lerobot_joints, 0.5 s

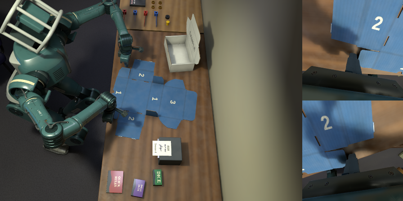R joints 112 45 -114 112 -78 77 -119, 423 -188 23, 0 -1 -100, 1 -100 1, 0. L joints 91 50 -88 112 -88 92 -117, 422 193 24, 0 0 -100, 0 -100 0, 0. Torso joints 189. Base. Camera 679 -853 1374, -4 52 -85, 98 18 6
{"right_j1.pos": 112.4, "right_j2.pos": 45.2, "right_j3.pos": -114.4, "right_j4.pos": 111.7, "right_j5.pos": -78.4, "right_j6.pos": 77.4, "right_j7.pos": -118.6, "right_grip.pos": 0, "left_j1.pos": 91.3, "left_j2.pos": 49.6, "left_j3.pos": -88.2, "left_j4.pos": 112.4, "left_j5.pos": -88.3, "left_j6.pos": 91.9, "left_j7.pos": -116.9, "left_grip.pos": 0, "t1.pos": 188.9, "forward.pos": 0.0, "left.pos": 0.0, "turn_left.pos": 0.0}

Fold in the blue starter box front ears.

{"right_j1.pos": 111.2, "right_j2.pos": 44.2, "right_j3.pos": -114.6, "right_j4.pos": 111.3, "right_j5.pos": -79.4, "right_j6.pos": 76.4, "right_j7.pos": -117.9, "right_grip.pos": 0, "left_j1.pos": 90.2, "left_j2.pos": 48.7, "left_j3.pos": -88.7, "left_j4.pos": 112.5, "left_j5.pos": -89.5, "left_j6.pos": 90.9, "left_j7.pos": -116.0, "left_grip.pos": 0, "t1.pos": 189.1, "forward.pos": -0.1, "left.pos": 0.1, "turn_left.pos": 0.0}
